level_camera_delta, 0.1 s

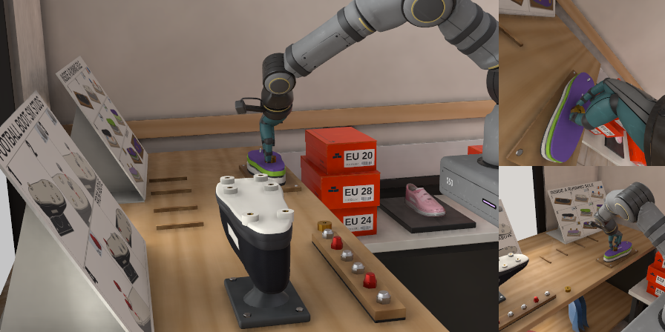R 31 336 1476, -1 100 0, -8 0 100, 7, tips 14 26 104, 14 54 105, 5 38 53. Base. Camera 396, -1 23 97, 100 3 0

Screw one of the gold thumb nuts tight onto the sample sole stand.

R503500501500513499493t505524490i503477490m500500500 B500500500
